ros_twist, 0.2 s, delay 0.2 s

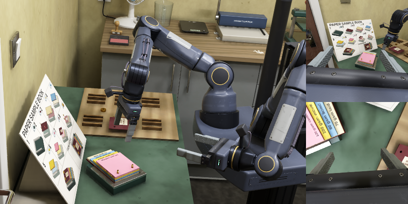R 484 -77 94, 18 0 -98, 9 -100 2, 110. L 405 327 270, 69 -72 -7, -72 -68 -9, 110. Base. Camera 920 1366 966, -32 -84 -44, -95 31 9

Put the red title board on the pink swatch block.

right_twist: {linear: {x: -0.045, y: -0.156, z: -0.012}, angular: {x: 0.22, y: -0.11, z: 1.14}}
right_gripper: {position: 0.110}
left_twist: {linear: {x: 0.000, y: -0.002, z: 0.001}, angular: {x: 0.00, y: 0.00, z: 0.00}}
left_gripper: {position: 0.110}
cmd_vel: {linear: {x: 0.000, y: 0.000}, angular: {z: 0.00}}
